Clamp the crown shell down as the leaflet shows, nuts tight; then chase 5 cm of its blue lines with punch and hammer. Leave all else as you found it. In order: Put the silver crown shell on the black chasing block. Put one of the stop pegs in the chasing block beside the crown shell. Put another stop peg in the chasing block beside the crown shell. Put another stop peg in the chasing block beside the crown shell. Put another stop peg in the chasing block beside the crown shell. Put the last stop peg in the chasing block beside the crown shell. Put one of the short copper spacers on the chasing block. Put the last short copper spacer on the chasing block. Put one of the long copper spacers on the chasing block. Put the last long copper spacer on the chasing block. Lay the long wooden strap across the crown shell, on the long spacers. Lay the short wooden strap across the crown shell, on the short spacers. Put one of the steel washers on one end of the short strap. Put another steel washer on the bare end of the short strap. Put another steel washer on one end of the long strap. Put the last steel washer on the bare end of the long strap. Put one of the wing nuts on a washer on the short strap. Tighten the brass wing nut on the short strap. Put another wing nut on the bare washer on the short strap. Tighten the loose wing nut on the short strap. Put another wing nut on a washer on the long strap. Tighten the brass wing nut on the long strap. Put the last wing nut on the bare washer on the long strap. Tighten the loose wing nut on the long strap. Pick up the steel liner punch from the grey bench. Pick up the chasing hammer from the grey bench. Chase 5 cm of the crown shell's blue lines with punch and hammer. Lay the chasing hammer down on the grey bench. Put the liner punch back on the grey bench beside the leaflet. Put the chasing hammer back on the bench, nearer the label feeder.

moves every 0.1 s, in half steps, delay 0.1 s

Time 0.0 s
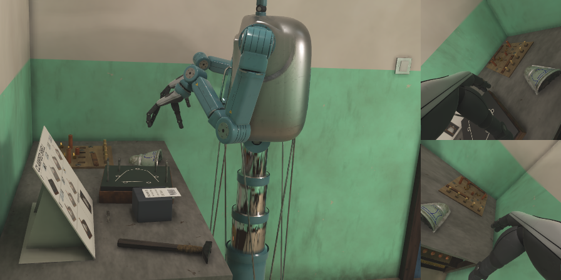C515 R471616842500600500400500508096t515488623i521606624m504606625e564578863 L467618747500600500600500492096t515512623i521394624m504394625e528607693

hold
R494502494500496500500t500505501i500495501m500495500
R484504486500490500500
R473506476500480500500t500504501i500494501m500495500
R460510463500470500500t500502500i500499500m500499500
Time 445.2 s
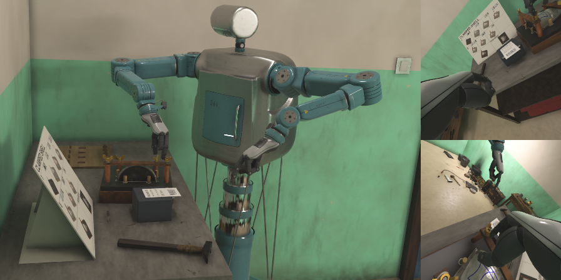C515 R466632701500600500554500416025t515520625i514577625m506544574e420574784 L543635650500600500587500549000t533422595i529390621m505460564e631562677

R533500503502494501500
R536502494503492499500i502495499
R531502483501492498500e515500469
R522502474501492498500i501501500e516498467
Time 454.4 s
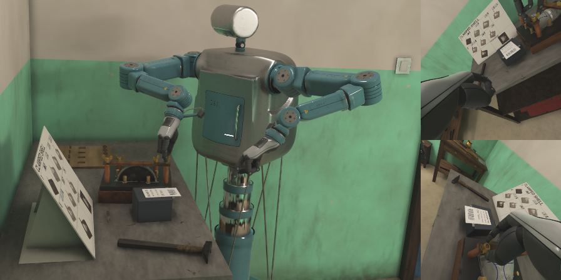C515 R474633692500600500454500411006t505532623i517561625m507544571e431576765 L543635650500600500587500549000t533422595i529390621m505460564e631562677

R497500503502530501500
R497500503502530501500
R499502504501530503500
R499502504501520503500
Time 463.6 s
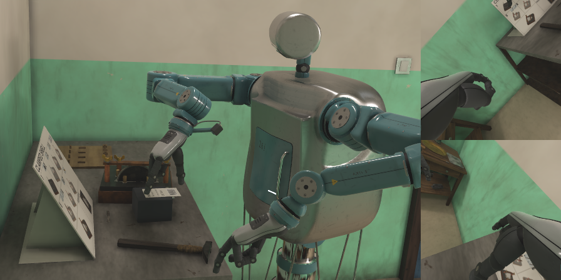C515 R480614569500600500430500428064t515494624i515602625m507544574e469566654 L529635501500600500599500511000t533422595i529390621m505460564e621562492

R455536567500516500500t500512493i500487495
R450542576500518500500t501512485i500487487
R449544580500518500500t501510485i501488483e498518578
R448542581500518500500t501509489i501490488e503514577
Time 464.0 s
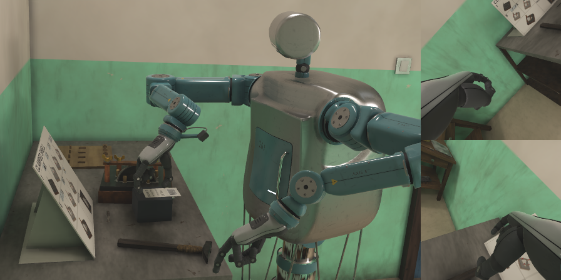C515 R470622583500600500422500437035t516512614i515582616m507544574e468571668 L529635501500600500599500511000t533422595i529390621m505460564e621562492

R446542581500520500500t501512495i501490495e507516577
R447544579500520500500i501490499
R447544579502518501500t500504500i500499500
R448544581502518501500t500500499i500499499m500500499
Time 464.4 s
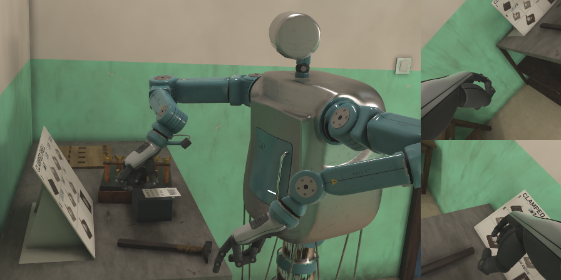C515 R460630598500600499415499447019t517523606i517570608m507544574e469575684 L529635501500600500599500511000t533422595i529390621m505460564e621562492

R446542581500520500500t500498500i501496500m500500501
R446544581500520500500t500502500e522508559
R446544581500518500500t500503500
R449542580500518500500t501504500
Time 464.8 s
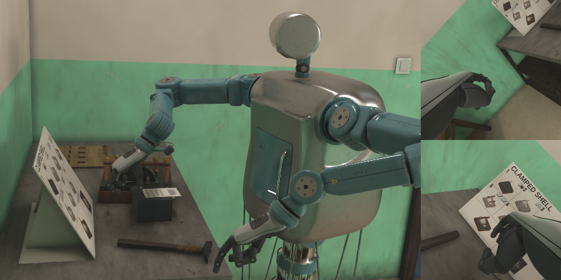C515 R447641618500600500408500461016t517524606i518566608m507544574e473578698 L529635501500600500599500511000t533422595i529390621m505460564e621562492

R449546580500518500500t501503500
R451552574500518500500t500500499i500498500m500500499
R455562567500516500500t500501500i500499500
R465574551502512501500i500499500e508520507
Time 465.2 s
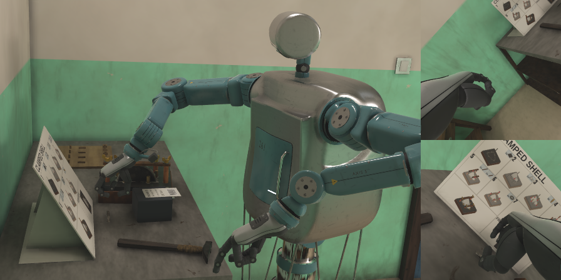C515 R437651634500600500404500473012t517527606i518565608m507544574e478581708 L529635501500600500599500511000t533422595i529390621m505460564e621562492

R477580534502508501500t500503500i500497499m500500498e502524494
R490568518t500501500i500501500m500500501e501526490
R495548507499502502500e501522492
R499526502
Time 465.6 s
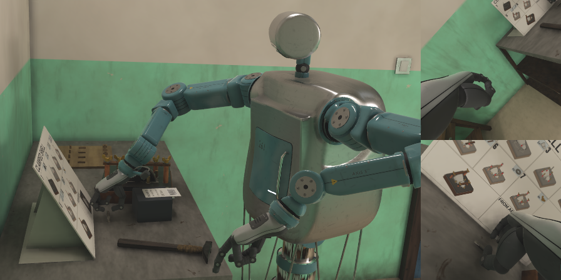C515 R432666640500600500402500478010t517529606i518564607m507544574e480586708 L529635501500600500599500511000t533422595i529390621m505460564e621562492

hold
hold
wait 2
R500504500
R500510500
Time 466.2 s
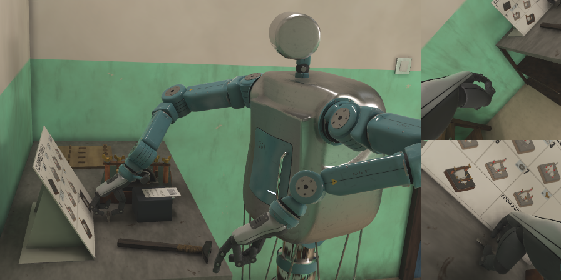C515 R432668640500600500402500478011t517529606i518565608m507544575e480587708 L529635501500600500599500511000t533422595i529390621m505460564e621562492

R500512500
R500512500
R502512501
R502512501498502499500
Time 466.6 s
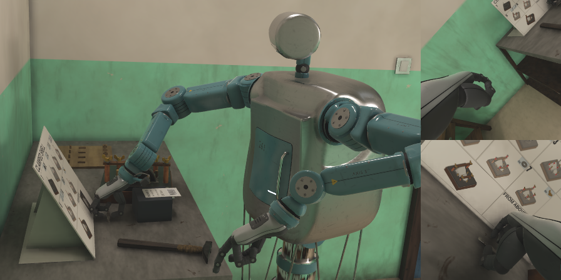C515 R432670641500600500402500478011t517529606i518565608m507544575e480588707 L529635501500600500599500511000t533422595i529390621m505460564e621562492

R500510500
R500508500
R500506500
R500506500
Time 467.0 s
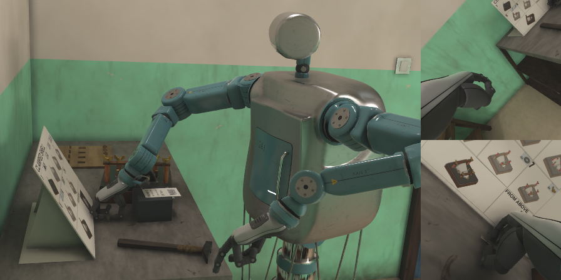C515 R432673641500600499402500479011t517529606i518565608m507544575e480590707 L529635501500600500599500511000t533422595i529390621m505460564e621562492

R500506500
R500500500
Ri499500501
hold
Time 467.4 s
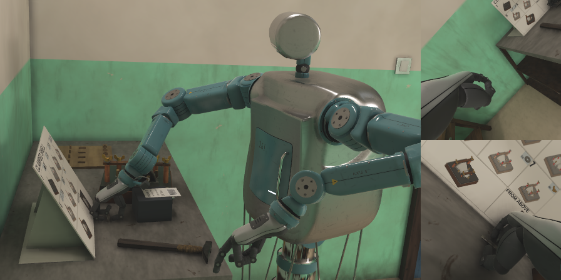C515 R432673641500600499402500479011t517529606i518565607m507544575e480590706 L529635501500600500599500511000t533422595i529390621m505460564e621562492

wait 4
Rt500505500i500495500
hold
Ri500495500
Ri500495500
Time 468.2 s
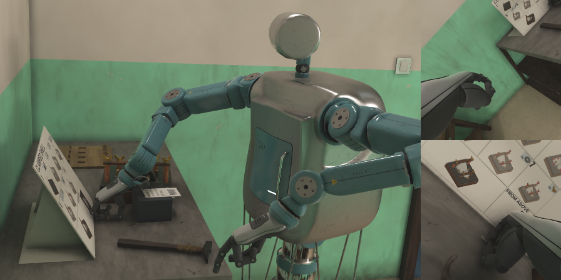C515 R432673641500600499402500479007t517531606i518562608m507544575e480590706 L529635501500600500599500511000t533422595i529390621m505460564e621562492

Rt500501500i500495500
Rt500502500i500495500
Rt500503500i500495500
R502502501t500499500i500499500
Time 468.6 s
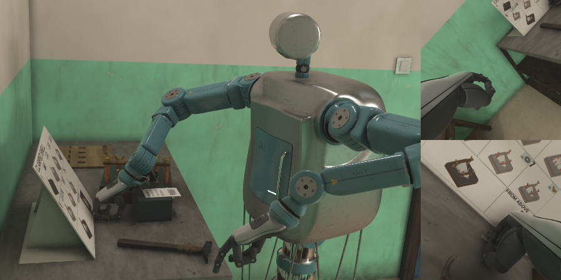C515 R432673641500600499402500479000t517535606i519556608m507544575e480590707 L529635501500600500599500511000t533422595i529390621m505460564e621562492

Rt500501499i500499499m500500499
Rt501503497i501497497m500500497
Rt501505497i501496497
Rm500500497
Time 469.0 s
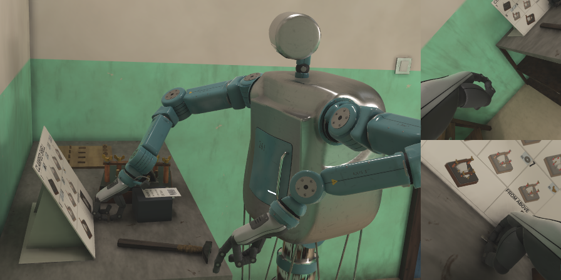C515 R432673641500600499402500479000t517535606i519555607m507544573e480590707 L529635501500600500599500511000t533422595i529390621m505460564e621562492

Rt501505498i501495498m500500497
Rm500500497
Rm500500497
R500502500m500500497
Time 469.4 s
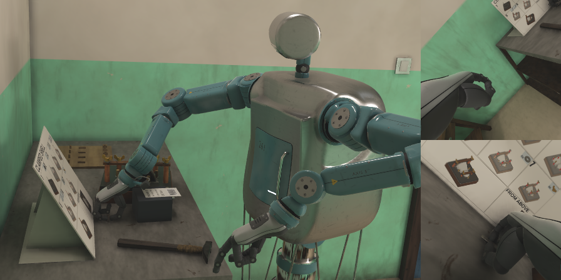C515 R432673641500600499402500479000t518535605i519555607m507544569e480590707 L529635501500600500599500511000t533422595i529390621m505460564e621562492

hold
Rm500500497
hold
Rm500500497
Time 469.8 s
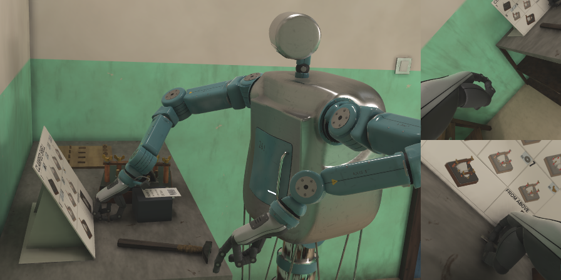C515 R432673641500600499402500479000t518535606i519554607m507544565e480590707 L529635501500600500599500511000t533422595i529390621m505460564e621562492

hold
hold
R500500500t501506497i501494497m500501499
R500498500t501510496i501491496m500501500
R500494500i501491495
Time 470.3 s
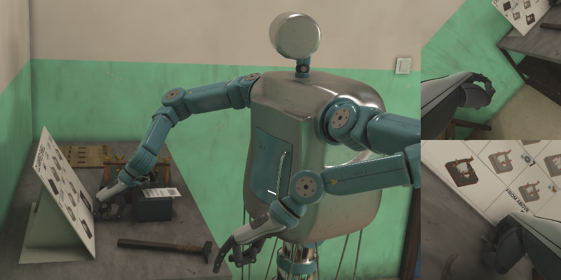C515 R432673641500600499402500479000t518535606i519554607m507544563e480590707 L529635501500600500599500511000t533422595i529390621m505460564e621562492

R498488499t501511495i502490495
R498484499i502490494
R500482500
R500480500
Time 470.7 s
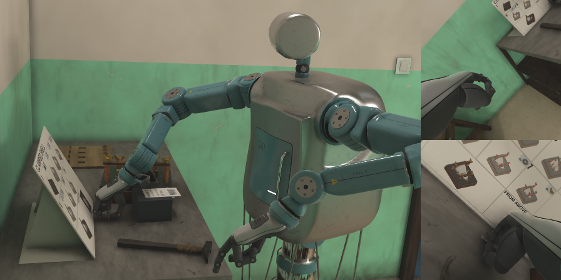C515 R432671641500600500402500479000t518536606i519554608m507545563e480589707 L529635501500600500599500511000t533422595i529390621m505460564e621562492

R500482500
R500488500
hold
hold
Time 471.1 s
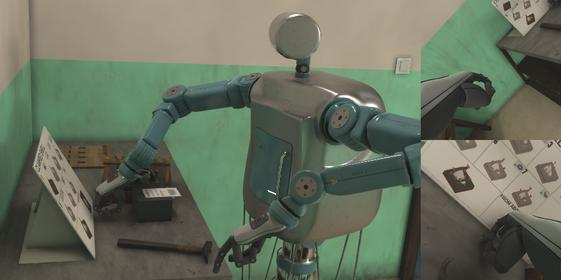C515 R433668641500600499402500479000t518536606i521554608m507545563e480587708 L529635501500600500599500511000t533422595i529390621m505460564e621562492

hold
Rt502510495m499497500
hold
Rm499497500
Rm499498501
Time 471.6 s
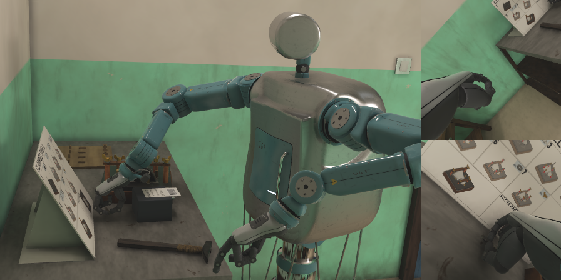C515 R433667641500600499402500479000t518537606i521554608m506542563e480587708 L529635501500600500599500511000t533422595i529390621m505460564e621562492

hold
Rm500499500
hold
hold
hold
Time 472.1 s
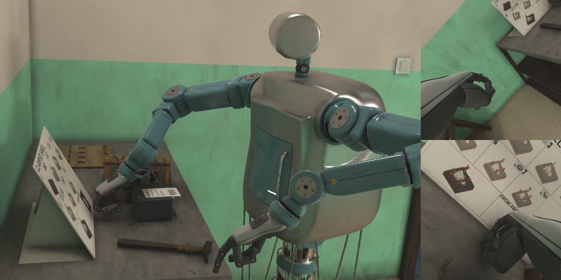C515 R433667641500600499402500479000t518536606i521554608m505541564e480587708 L529635501500600500599500511000t533422595i529390621m505460564e621562492

Lt500502502i499501501
Lt499515515i497501501m500502511
Lt493547530i495503502m500489540
Lt487572527i494505503m499458556
Lt487565514i495505503m499435545
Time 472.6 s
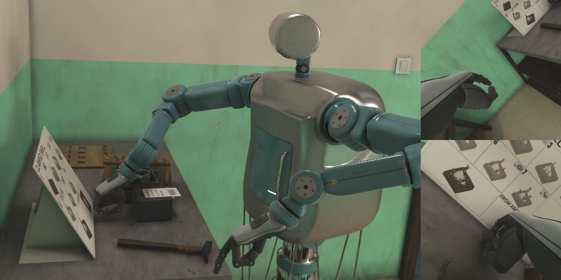C515 R433667641500600499402500479000t518536606i521554608m505540564e480587708 L529635501500600500599500511000t531439612i526391622m505462581e621562492

Lt488547499i497502501m499446519
Lt493524495
Lm500490499
Lt499505499
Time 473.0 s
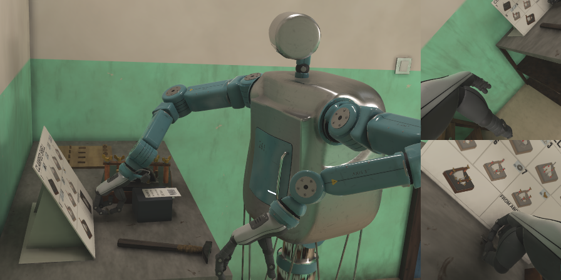C515 R433667641500600499402500479000t518536606i521554608m505540564e480587708 L529635501500600500599500511092t517505625i521396625m504400626e621562492

hold
R500496500 L499500502t500491502i500502501m500503500
R500478500 L494498506496502505500t500484502i500508501m500509500
R501456498501500498500 L487494512494506511500t500484501i500511500m500512500
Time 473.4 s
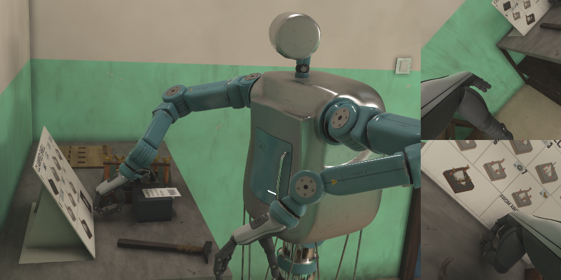C515 R433667641500600499402500479000t518536606i521554608m505540564e480587708 L529635501500600500599500511096t515510623i521397625m504395625e621562492

R504430489498500495500 L479490522492510518500t500489500i500511500m500512500
R512416477496502488500 L472488531487514525500t500490499i500509499m500512500
R523428459491504478500e487468489 L469486536484516528500t500488500i500511500m500512500
R533452442485504469500e481474476 L467486535484516528500t500487500i500511500m500512500
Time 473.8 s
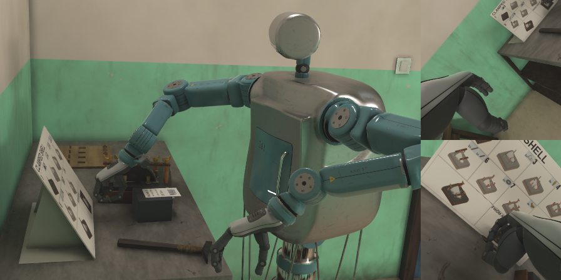C515 R433656639502600498402502480000t518536606i521554608m505540564e480582710 L525633504490599495599510506070t515494625i521409626m504408625e620563491

R538464433485504465500 L467488535484516528500t500489500i500512500m500512500
R539466431485504465500 L467488535486518529500t500501500i500501500m500501500
R539468431483506464500 L467486535485518531500t501491498i500507499m500503499
R538468433483506464500 L469486536485516531500t500501500i500503500m500503500
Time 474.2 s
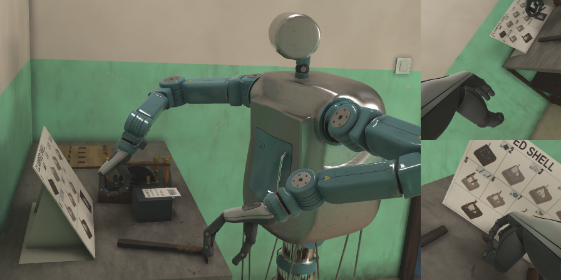C515 R443645625527595487405524481000t518536606i521554608m505540564e476578704 L517630512466593485594533489042t515480624i521423625m504423625e619568491

R541468432485506465500 L470486536487516531500t500498500i500505500m500505500
R541470432487506464500 L470488536489518530500m500504500
R541470432487506464500 L474486538491518531500t501489498i500507499m500503499
R540470429487506464500e486500455 L476486538495516532500t502475493i500516496m500507498
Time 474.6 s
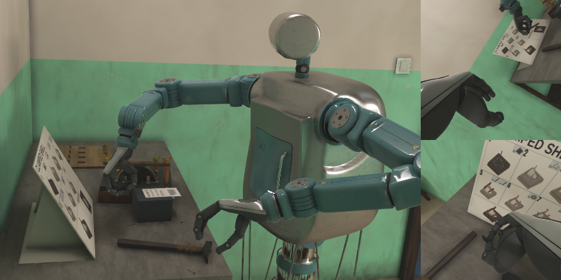C515 R452638610550583475413547482000t518536606i521554608m505540564e472579696 L509626520444581482582551474037t515479624i521428625m504427625e616574490

R541470430490506463500 L480486540499516534500t500498500i500502500m500501500
R541470430492506463500 L484488541501518534500t499510502i500494501m500499501
R541470430494506462500 L486488540503518535500i500491502
R541470430494506462500 L488486540505516534500
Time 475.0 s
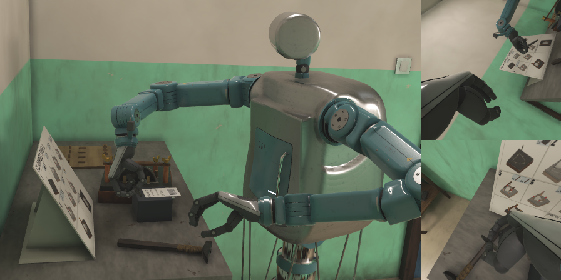C515 R462630594569564467428567481000t518536606i521554608m505540564e470580685 L504623529425565489564568464024t516470623i521433625m504430625e613581490

R541470430496506463500 L492486540510516531500
R541472432497506461500 L496488541513516530500
R543472430499506461500 L499488540515516531500
R543472430501506462500e505506436 L501488539515516531500
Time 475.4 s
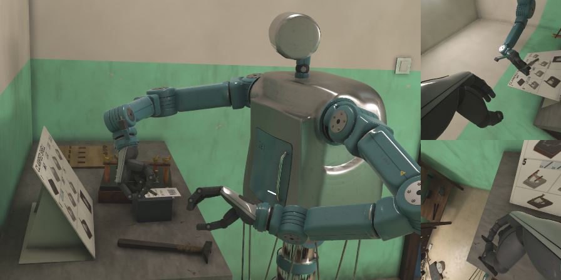C515 R471623579583542462449584482000t518536606i521554608m505540564e469582672 L502620538411546502542583463033t515477624i521429625m504429625e611590491

R543472430501506462500 L501490539517518529500
R543472432501506462500 L501490539518518527500
R542476434500506464500 L501490539518516527500
R539480437499506466500 L501490539518516527500
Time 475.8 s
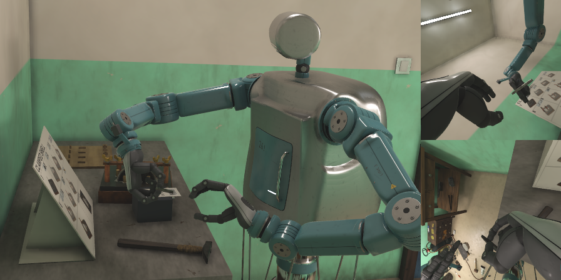C515 R481616564589517459474595484000t518536606i521554608m505540564e471585657 L502617547405525518519594470033t515477624i521429625m504429625e607599494

R528502455500504475500 L501494539516516527500
R515522476498502487500 L501498534515514524500
R505522491 L500514525511510517500
L501526515505506510500
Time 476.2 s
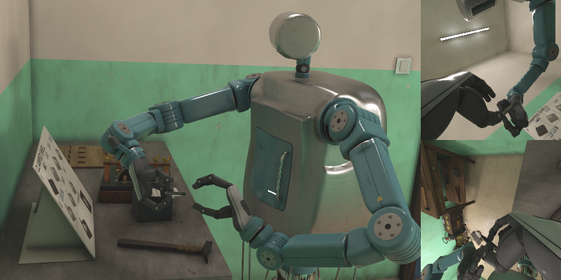C515 R487615555590501456492598484000t518536606i521554608m505540564e474589648 L502614555405503530497598481033t515477624i521429625m504429625e601609498

L500522506
hold
hold
hold
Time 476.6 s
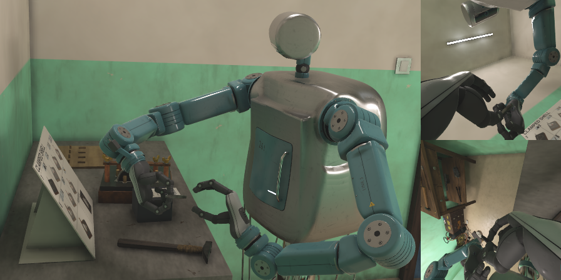C515 R488616554590500456492598484000t518536606i521554608m505540564e475590648 L502618557406498533492598484033t515477624i521429625m504429625e598613501

L487500500496504499500t500496500i500505500m500504500
R500500500501500498500 L473500503492510497500
R500500500 L462500506489514496500t500496500m500504500
L459500507489514496500t501492499i500505499e457486489
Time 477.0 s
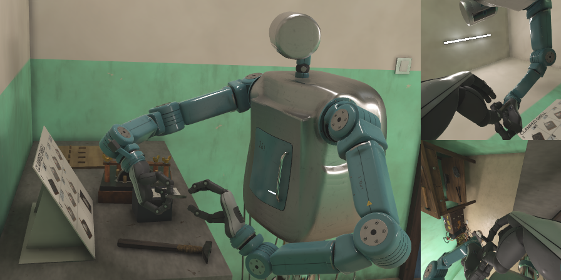C515 R488616554590500456492598484000t518536606i521554608m505540564e475590648 L498618558407500537492598480026t515474624i521433625m504432625e596612500

L461500508488512498500t500500501i501500500e451480487
L468500506488510498500t500496499i500504499m500502499e457480489
L480500502t499502500i500498500m500500501e475486493
Lm500500501e491494497
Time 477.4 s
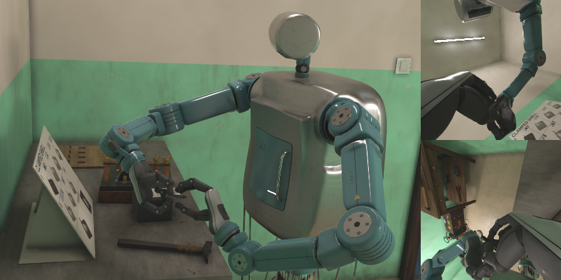C515 R488616554590500456493598484000t518536606i521554608m505540564e475590648 L491618559411505545492596473020t516470624i521437625m504434625e587609498

L500500500500502500500t500503501i500497501
hold
hold
hold
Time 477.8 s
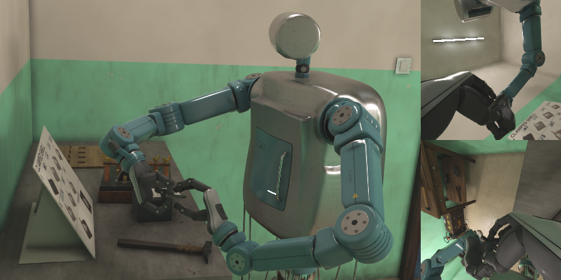C515 R488616554590500456493598484000t518536606i521554608m505540564e475590648 L491618559411505545492596473024t515473624i521433625m504434626e585608497

Lt500494500i500505500m500506500
hold
Lt500494500i500506500m500506500
Lt500495500i500506500m500506499
Lt500496500i500506500m500506499
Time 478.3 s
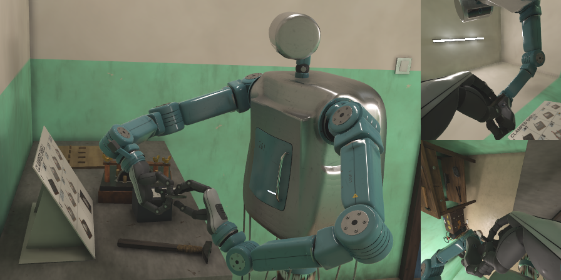C515 R488616554590500456493598484000t518536606i522554608m505540564e475590648 L491618559411505545492596473012t515467625i521439626m504440626e585608497

Lt500495500i500506500m500501500
L500500500t500495500i500506500
Lt500498499i500503499m500502499
Lt500494498i499505498m500505498
